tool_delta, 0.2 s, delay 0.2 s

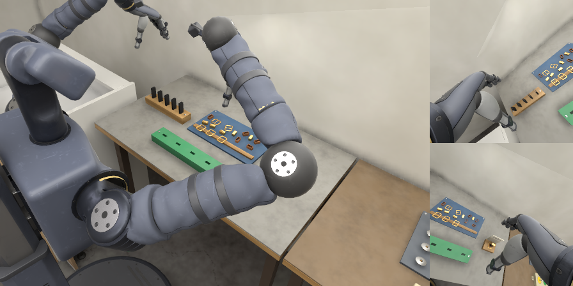R 87 467 729, 0 100 1, 73 -1 68, 96, tips 15 -12 123, 21 106 124, 4 106 125, -13 107 122, -28 104 102. L -197 479 1069, 0 100 0, -73 0 -68, 96, tips 15 12 123, 21 -106 124, 4 -106 125, -13 -107 122, -28 -104 102. Base. Camera 802, 2 66 75, 100 -3 0

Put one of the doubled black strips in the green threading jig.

R501504502501500500500 L499496502499500500500 B502500501
